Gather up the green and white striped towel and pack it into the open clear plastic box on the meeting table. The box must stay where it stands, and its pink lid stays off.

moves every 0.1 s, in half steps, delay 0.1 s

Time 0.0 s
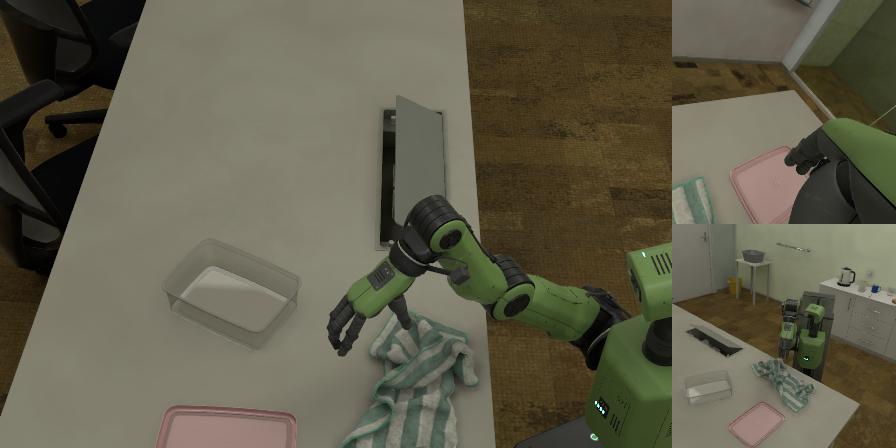C544 R518811507500600500409500458096t515488623i521606624m504606625r487607622e574821542

hold
R500498500
R500494500e500494500
R500486500e499488499
R500480500e499482499
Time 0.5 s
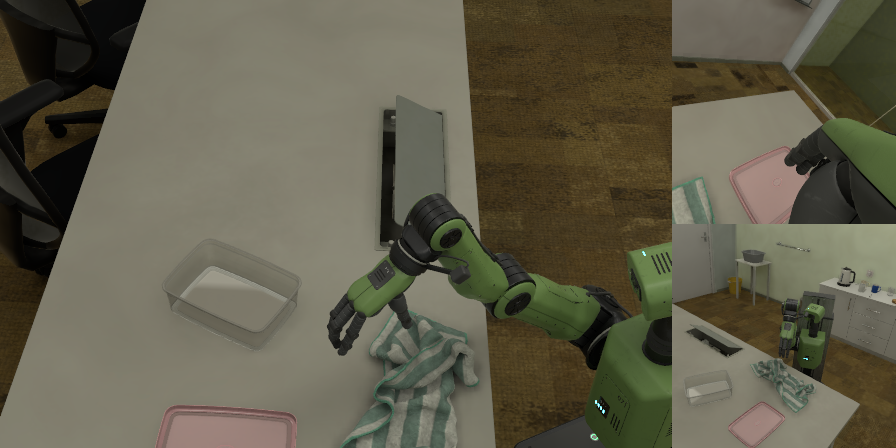C544 R518810507500600500409500458096t515488623i521606624m504606625r487607622e575820542

R500472500e499474499
R500466500e499468499
R500462500e499462499
R500458500e506452503
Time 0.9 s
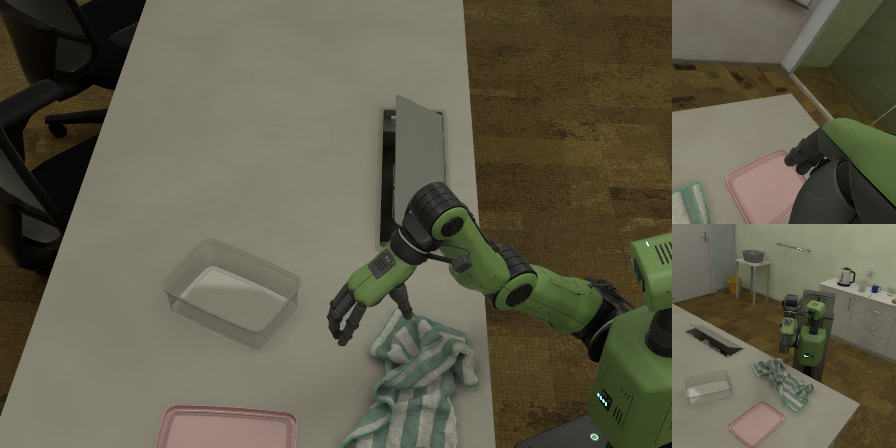C544 R518803507500600500409500458096t515488623i521606624m504606625r487607622e574814542

R500450500e521434509
R501446499e526428511
R501448499e519438507
R499452499e506450503
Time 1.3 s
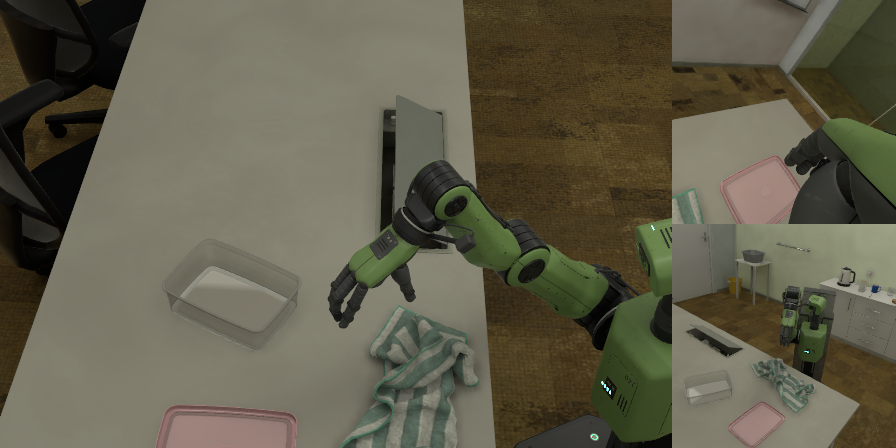C544 R518793507500600500409500458096t515488623i521606624m504606625r487607622e578801544

R499454499e501454501
R499456499e499460499
R499454499e501454501
R499454499e501454501
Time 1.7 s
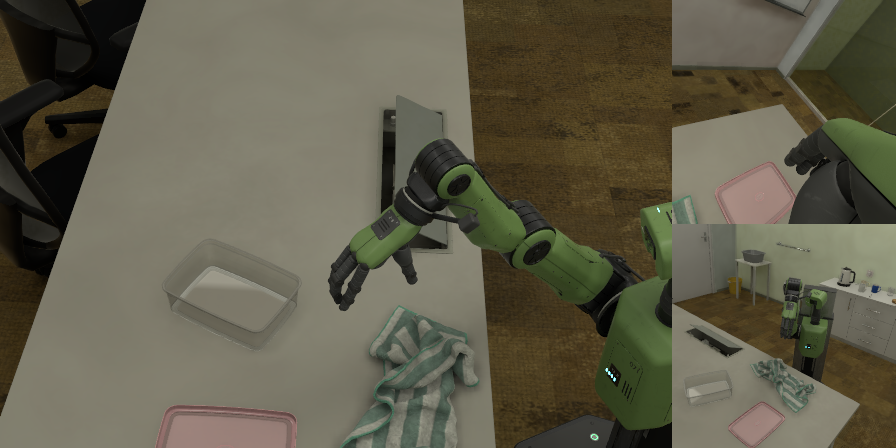C544 R518784507500600500409500458096t515488623i521606624m504606625r487607622e579791544

R500454500e500456500
R500454500e500458500
R499454499e500456500
R500454500e501454501
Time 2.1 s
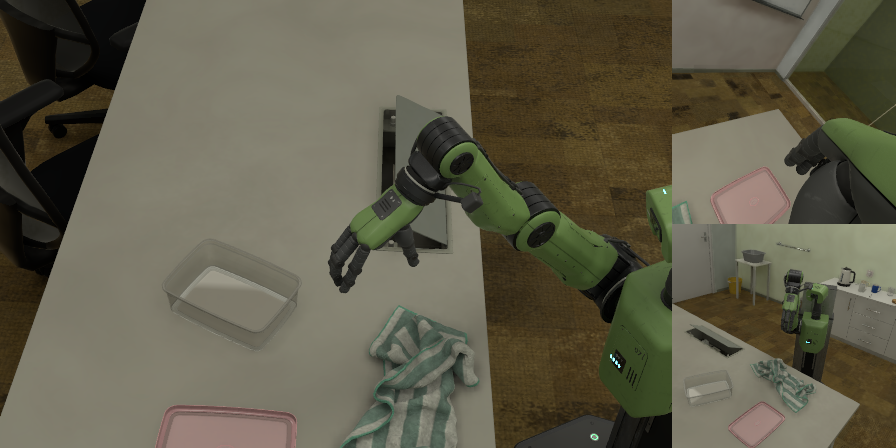C544 R518773507500600500409500458096t515488623i521606624m504606625r487607622e579780544

R500454500e504452501
R500456500e496460499
R500456500e496460499
R499454499e501454501
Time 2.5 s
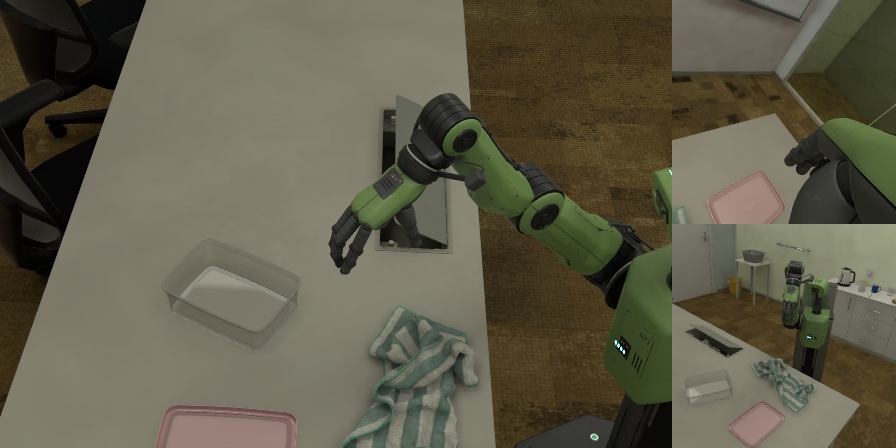C544 R518763507500600500409500458096t515488623i521606624m504606625r487607622e579771544

R500452500e506450503
R501456499e497460497
R499456499e496460499
R499456499e500456500
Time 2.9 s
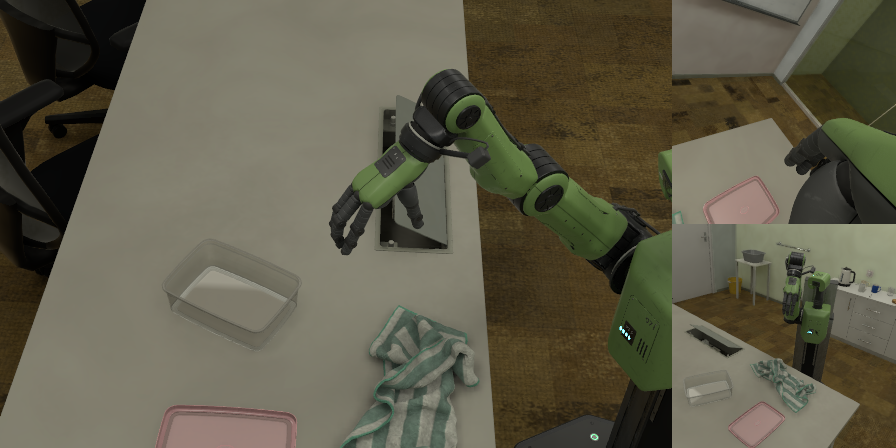C544 R518753507500600500409500458096t515488623i521606624m504606625r487607622e578761544

R500452500e501454501
R501454501e500456500
R500456500e500458500
R499454499e504452501
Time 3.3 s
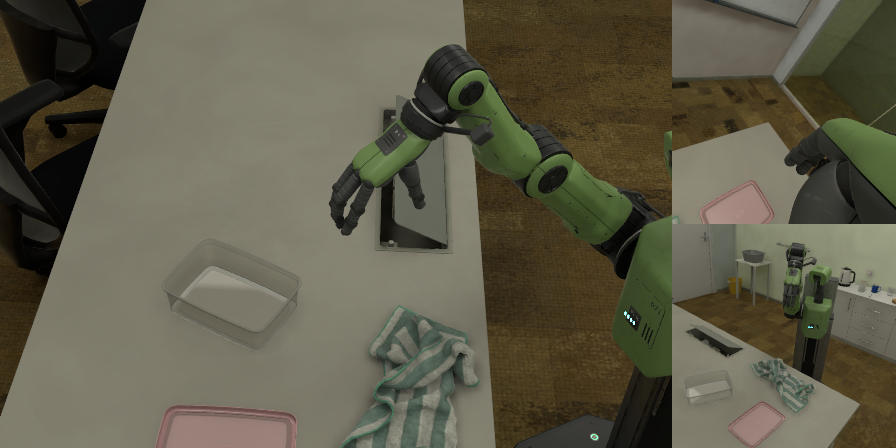C544 R518743507500600500409500458096t515488623i521606624m504606625r487607622e578751544

R499454499e501456501
R501454499e500456500
R500454500e500456500
R500456500e499458499
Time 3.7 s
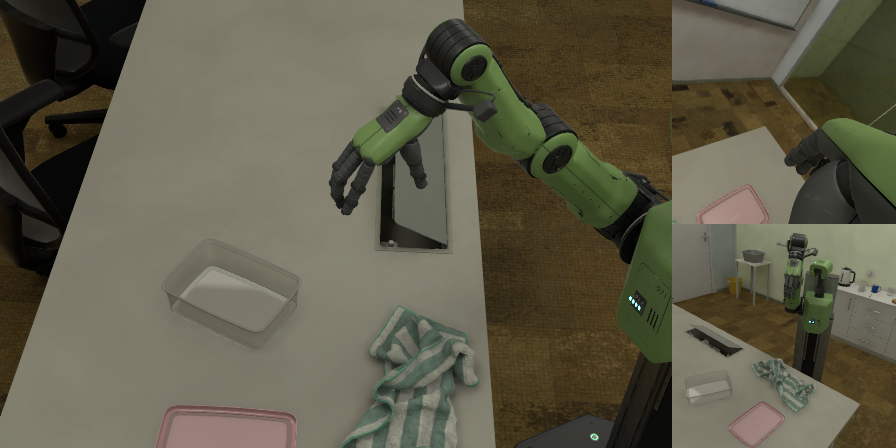C544 R518733507500600500409500458096t515488623i521606624m504606625r487607622e578741544

R500454500e500456500
R500456500e500458500
R501454499e500456500
R500456500e500456500
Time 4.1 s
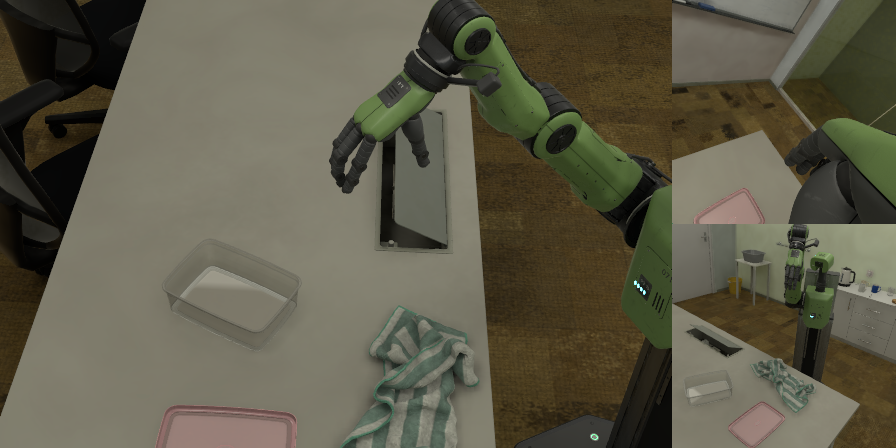C544 R518723507500600500409500458096t515488623i521606624m504606625r487607622e578731544

R500456500e494462497
R500462500e480478492
R499470499e474490489
R499478499e484488493
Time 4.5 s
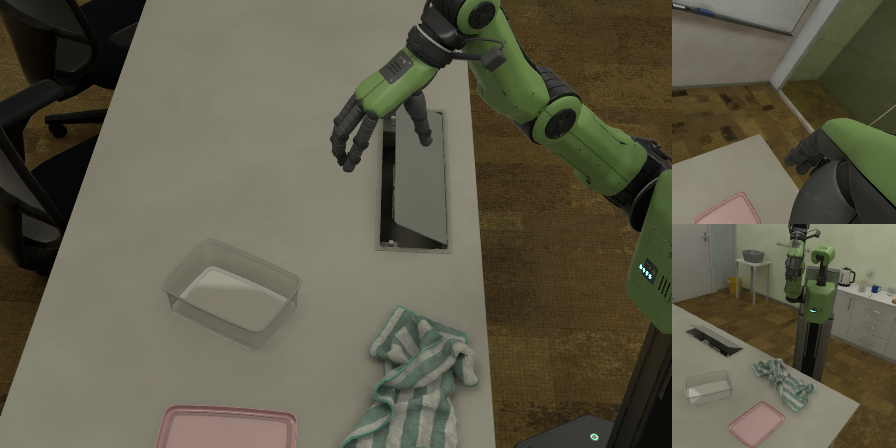C544 R518714507500600500409500458096t515488623i521606624m504606625r487607622e576723543

R500484500e496486499
R503488500e501488501
hold
hold
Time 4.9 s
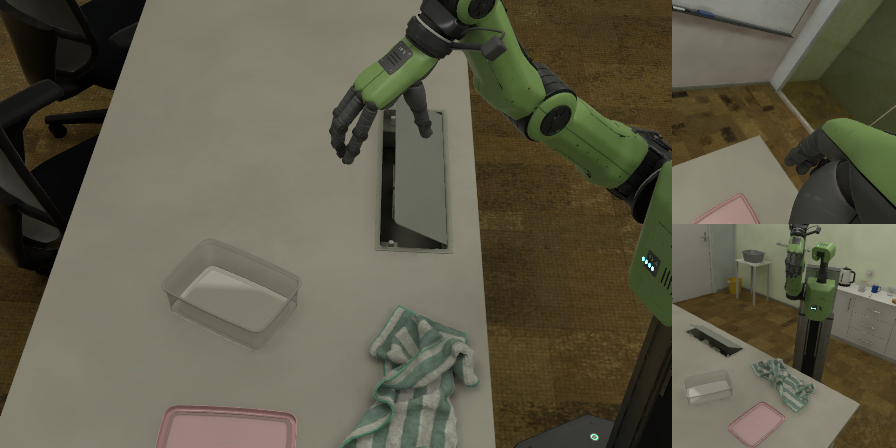C544 R518711507500600500409500458096t515488623i521606624m504606625r487607622e574721542

R500500500
hold
hold
R489514497t500505501i500495501m500495500r500495500
R474532492
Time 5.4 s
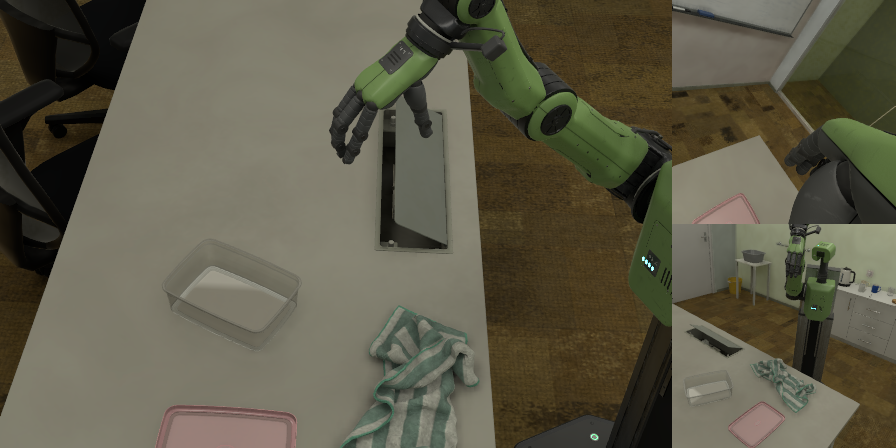C544 R518711507500600500409500458096t515488623i521606624m504606625r487607622e574721542

R459554485499500499500t500505501i500494501m500495500r500495500
R450570483t500504501i500498500m500499500r500497500
R447582483499500499500t500512502i500494501m500497500
R450590486t500504501i500499500m500499500
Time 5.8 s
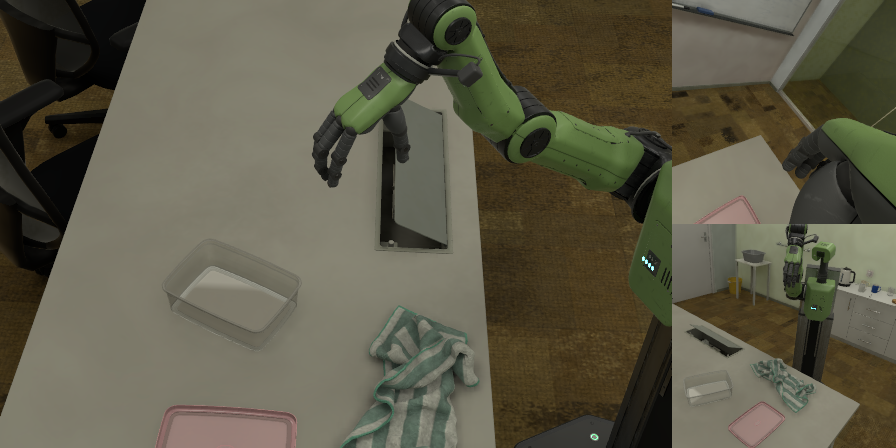C544 R510722504501600499409500458091t515494624i521599626m504601625r488601622e566732539

R454596487497500500500t500509501i500495501m500496500r500499500
R459598491t500495499i500502500m500499500
R464600494499502499500
R472602498i500503499
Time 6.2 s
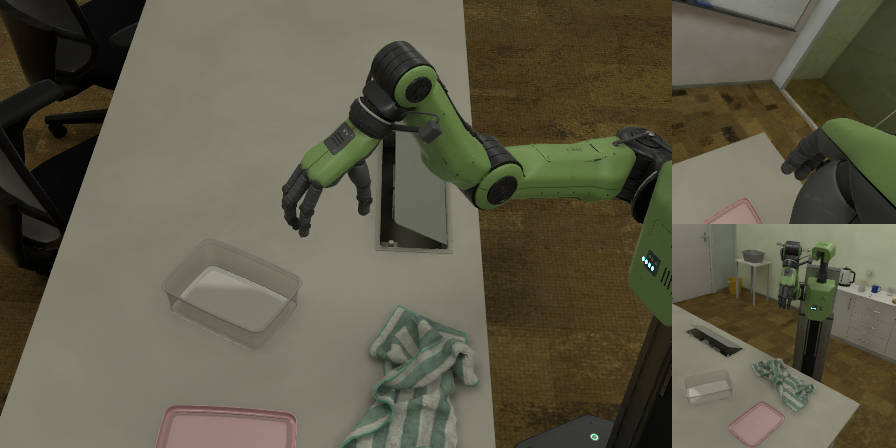C544 R500742501501600498409500458080t515502626i521595626m504598625r488599622e557752536

R479604499t500497499
R484604502
R490606504499502499500
R497606509
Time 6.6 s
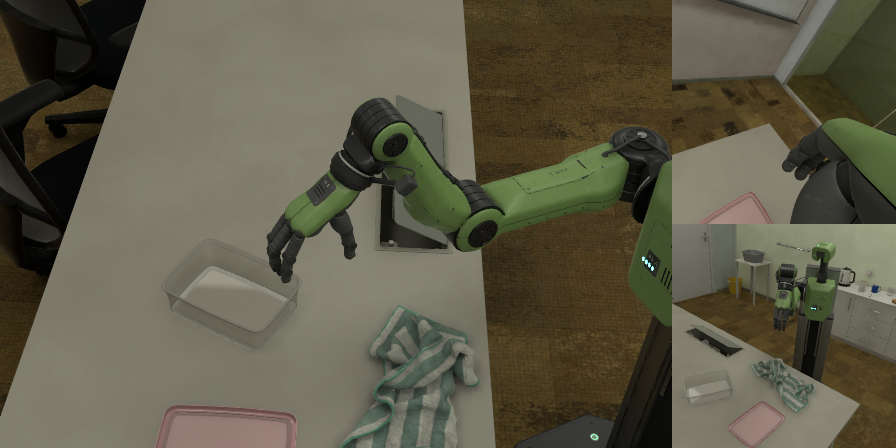C544 R495765501501600497409500458087t515496624i521598625m504598625r488599622e553775535

R505606513500502500500
R510604515
R516604518
R522602521
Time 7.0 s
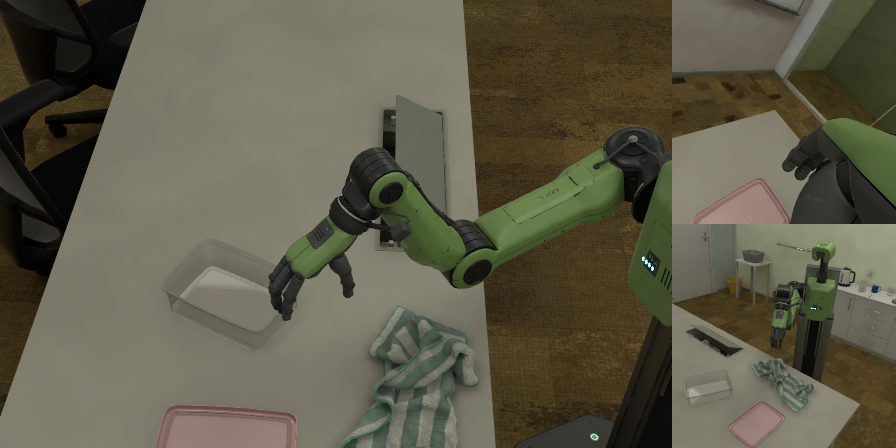C544 R495789503501600496408500460088t515495624i521598625m504598625r488599622e555798537

R527600523501502499500
R535596525
R542592529
R546590530501500501500
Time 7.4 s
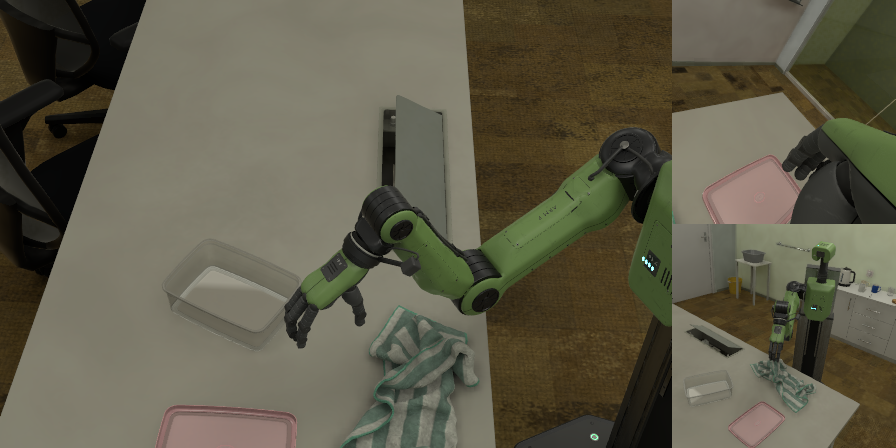C544 R501811508501600497408500461088t515495624i521598625m504598625r488599622e562819542

R552586533
R559582534501502499500
R564578537
R569572538503500500500
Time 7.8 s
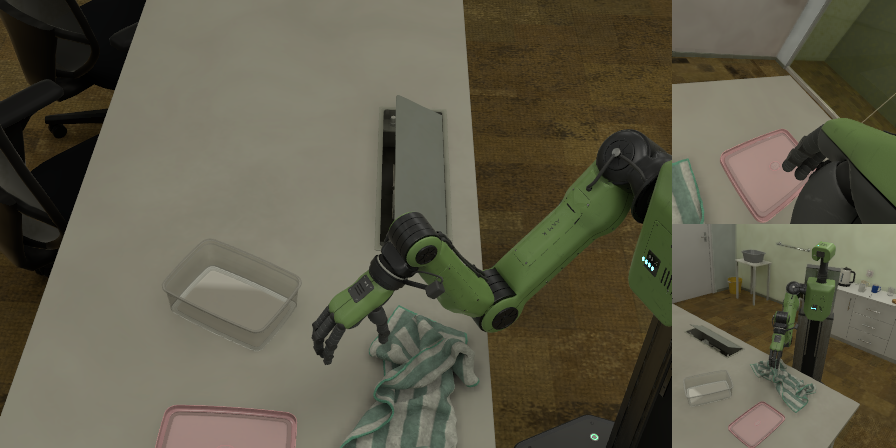C544 R512830516500600497408499462088t515495624i521598625m504598625r488599622e574838549

R573566539
R576560539503500500500
R572550538
R564538534503500500500
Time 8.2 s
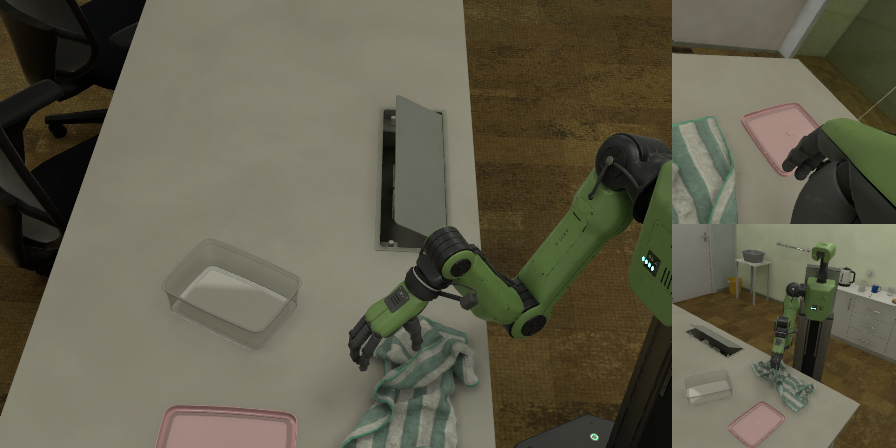C544 R528845524500600499408499462088t515495624i521598625m504598625r488599622e591852558

R550526526
R534518516
R517510508
hold
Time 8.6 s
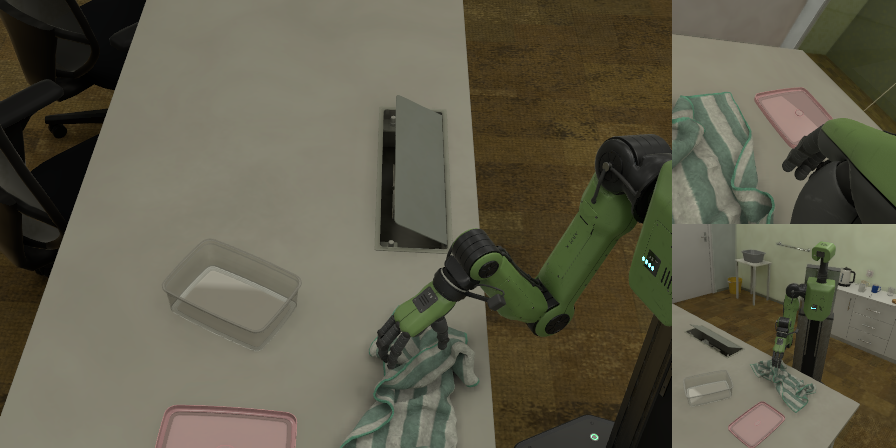C544 R540851530499600499408499462088t515495624i521598625m504598625r488599622e603858564

hold
hold
R500524497501498499500
R500552497503498497500
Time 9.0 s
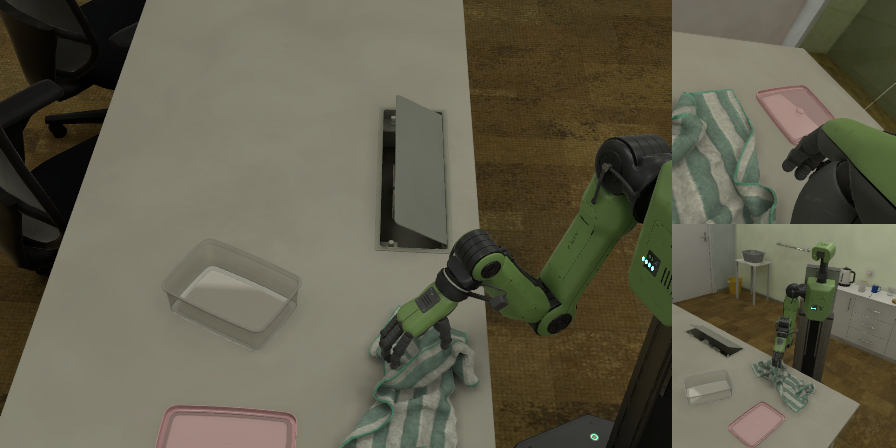C544 R540852531500600500408500462088t515495624i521598625m504598625r488599622e603858564

R500568500501500496500
R500570500500500497500
R500564500501498499500
R500554500501498499500
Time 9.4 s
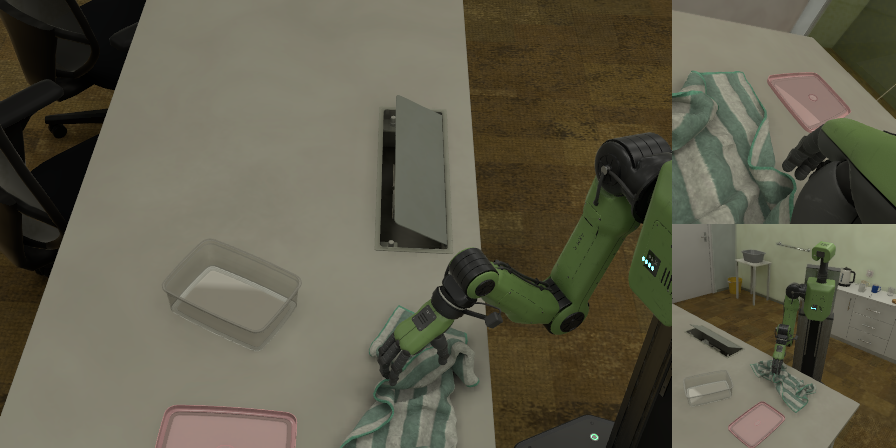C544 R540865531502600501408503461088t515495624i521598625m504598625r488599622e611861568

R500548500
R500546500500500497500t500505500i500496500m500496500r500496500
R500542500t500513500i500488500m500488500r500488500
R500534500i500488500m500488500r500488500
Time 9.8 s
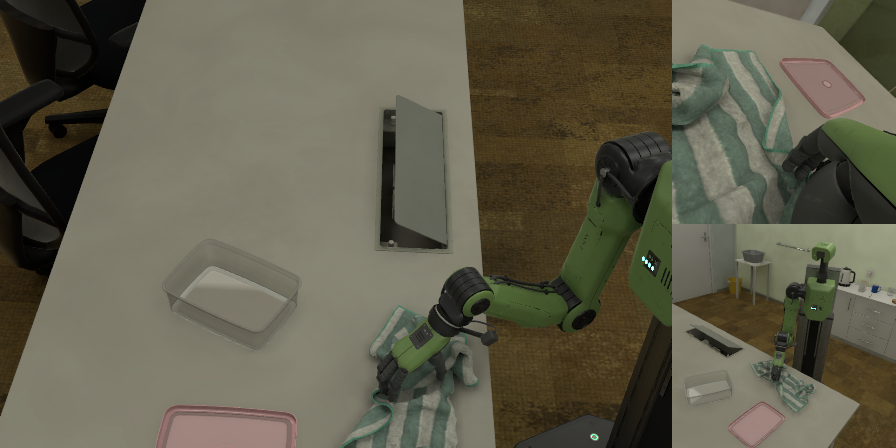C544 R540876531504600502408504460086t515496624i521597625m504598625r488598622e617862570

R500520500t500512500i500488500m500488500r500488500
Rt500512500i500487500m500488500r500488500
Rt500512500i500487500m500488500r500488500
R503512503503500494500t500510500i500488500m500488501r500488500
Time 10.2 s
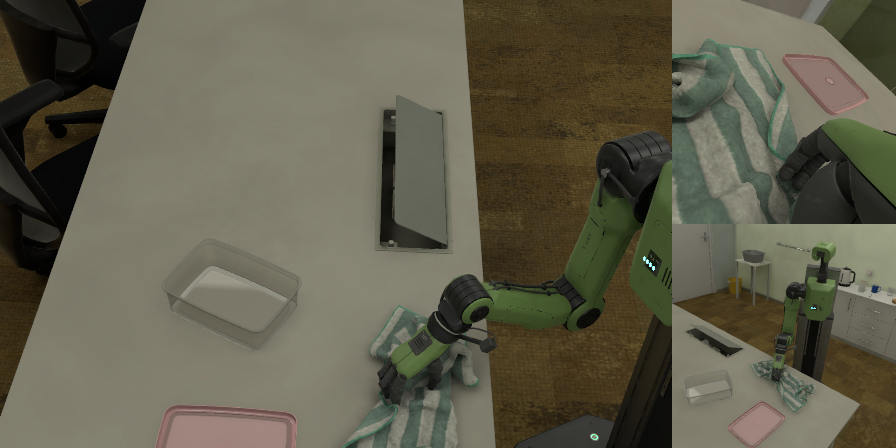C544 R540879530502600501408502460057t515511624i521583625m504583625r487583622e618862571

Rt500509500i500488500m500489501r500488500
R504512501t500509500i500488500m500489501r500488500
Rt500510500i500490500m500494500r500495500
Rt500506500i500496500m500496500r500495500
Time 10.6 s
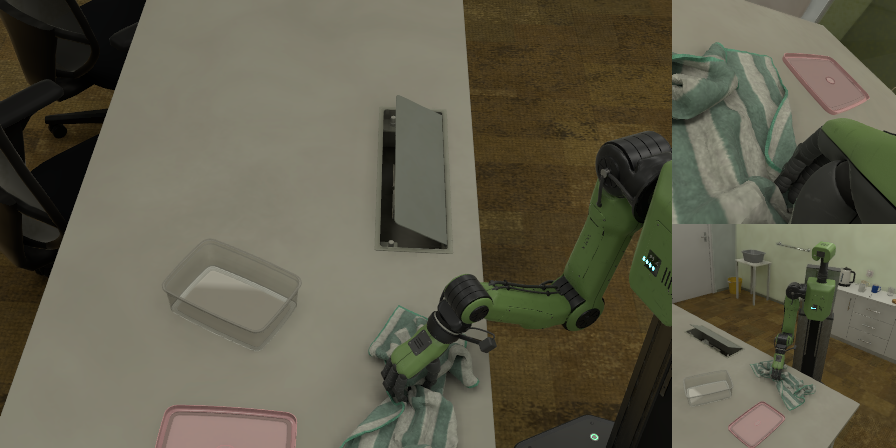C544 R540879530503600502408503460030t515523625i521569625m504567625r487568622e618862571

Rt500504500i500497501m500497501
Ri500499500m500501500r500494500
Rt502518495i500491498m500497499r500494500
Rt504531488i499483494m500492497r500494500
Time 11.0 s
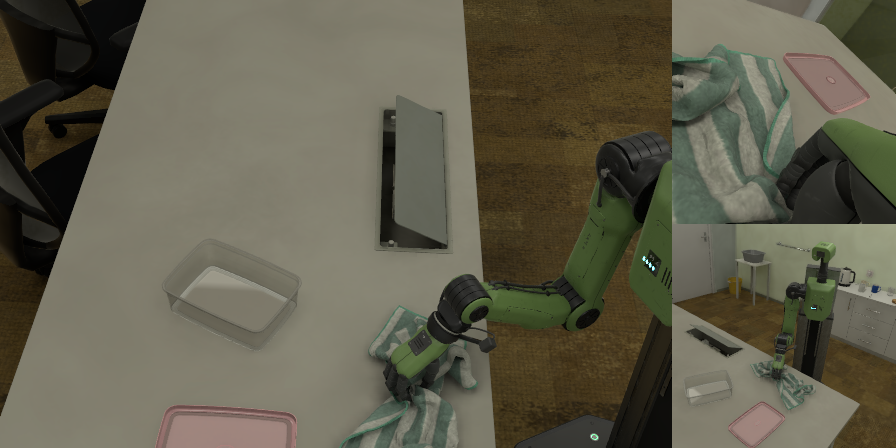C544 R540879530503600502408503460019t515528625i521563626m504562625r487563622e618862571

Rt503528488
Rt502517493i499489496m500495499
Rt502512496i500492498m500497500r500498500
Ri500491498r500497500
Rt503523490i500485495m500493498
Rt504528487i499482493m501492497r501497499
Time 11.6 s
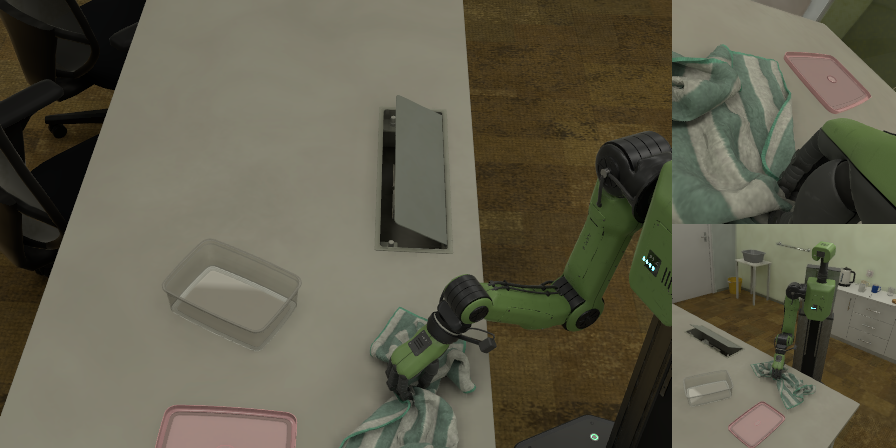C544 R540879530503600502408504460005t515538623i521558625m504558624r487557622e618862570

Rt505532483i499480491m501490496r501497499
R501508501t505533482i499479491
R503488503500502497500t505534482i499479490m500490496r500496499
R502462504499502499500i500478490
R496440504499504504500m500489495
R493428504497504506500t505534481i499477490m501488495r500497500
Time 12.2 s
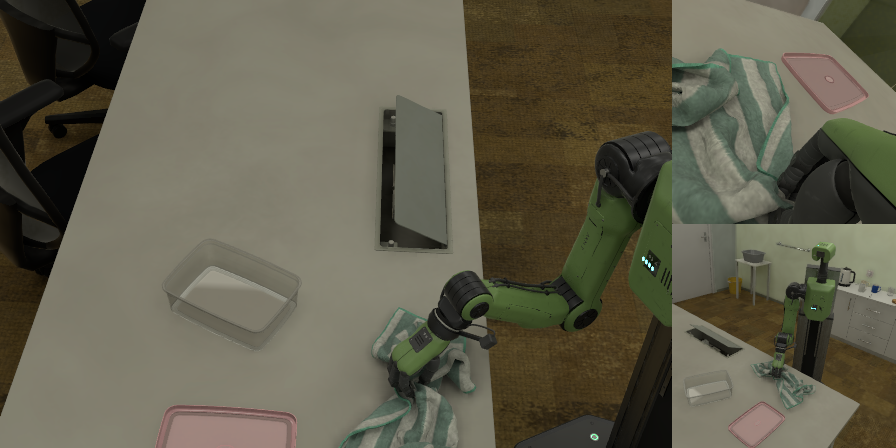C544 R540876531504600502408504461003t515539623i521557625m504558625r487555622e617862570

R485418505497504509500
R476410508497506511500t506535481r500497500
R471404511497506514500i500476489
R471400511498506517500m501488495r501497499
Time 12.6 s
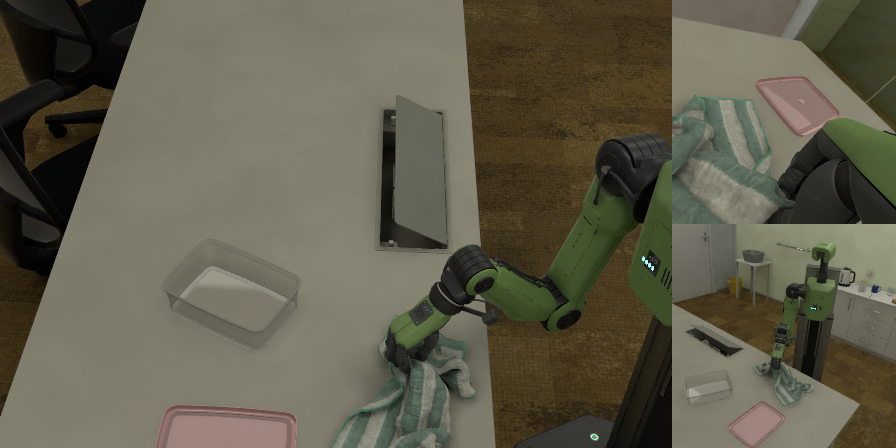C544 R537858532497600499407497464003t515539623i520557625m504557625r487554623e607860569

R469398512496506518500
R466400515496508521500m500487494
R461402515496508521500t506536481
R458406515496508521500
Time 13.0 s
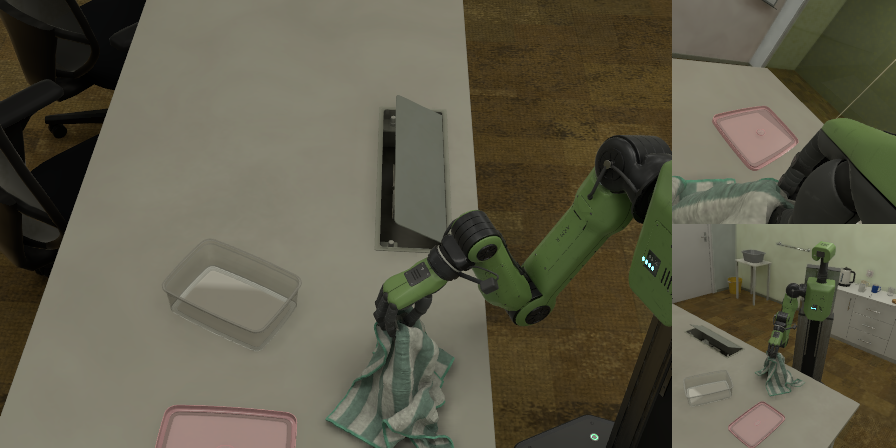C544 R529836535483598497406482469003t515539623i520557625m505557626r488552622e592854567

R454406517498510520500
R448410520496510518500t506536480i500475488r500498500
R444414521498512517500
R440416523496512516500m502486493
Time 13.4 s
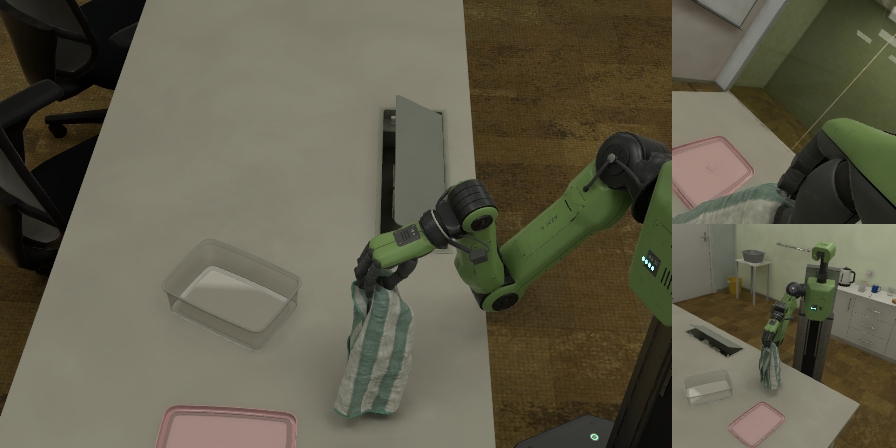C544 R518816538468595496408468477003t514540623i520558626m503557626r488551622e576844568

R440418523496512513500
R441424521495512511500
R451438520496510510500
R464454515496508507500
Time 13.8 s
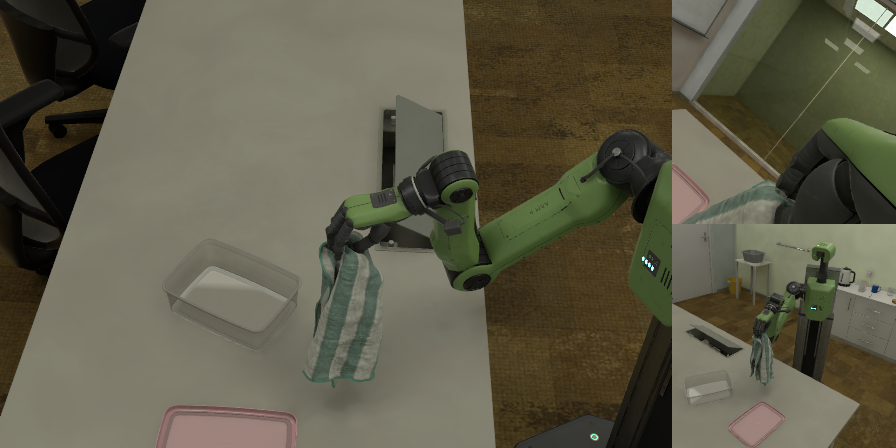C544 R505798543459591497410459486003t515540623i521558626m505558626r488551622e563831569

R480476509
hold
hold
hold
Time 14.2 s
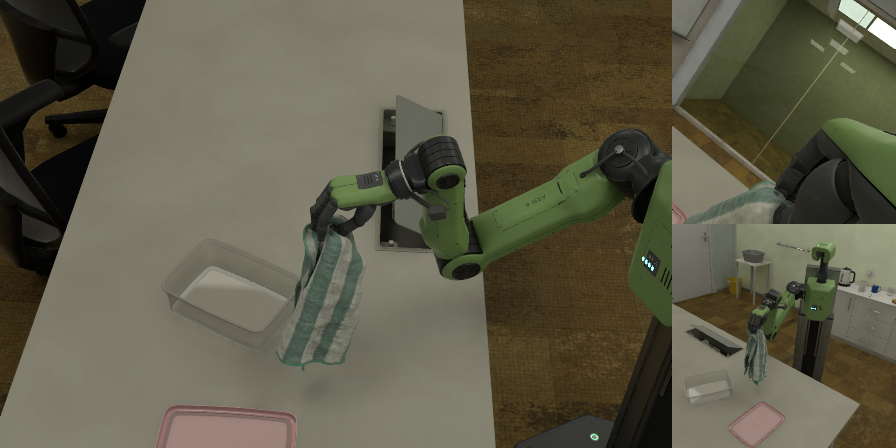C544 R500792545456590497411456490003t515540623i521558626m505558626r488550622e559827570

hold
hold
hold
hold
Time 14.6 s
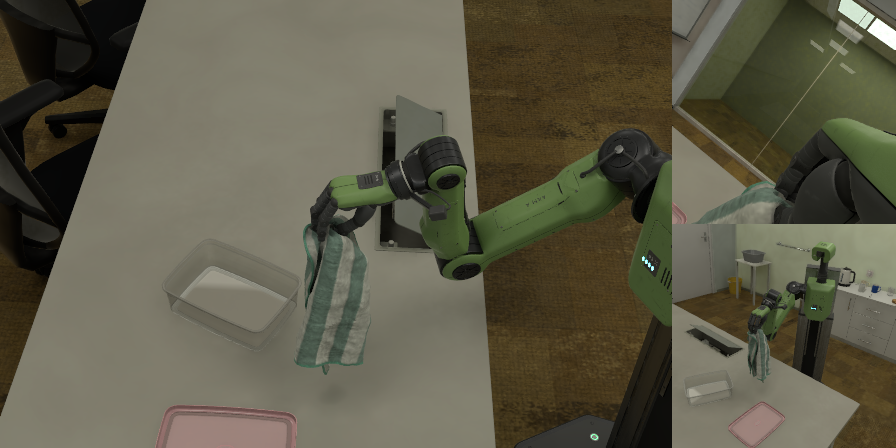C544 R500792545456590497411456490003t515540623i521558626m505558626r488550622e560827570

hold
hold
hold
hold
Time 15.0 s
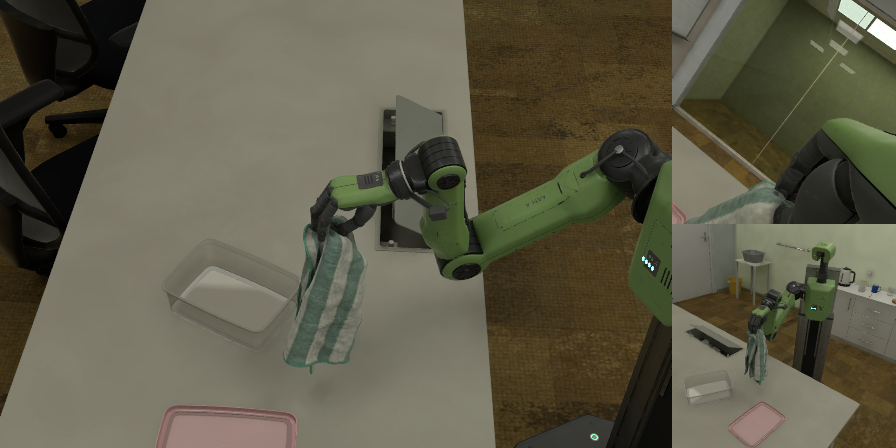C544 R500792545456590497411456490003t515540623i521558626m505558626r488550622e560827570

hold
hold
hold
hold
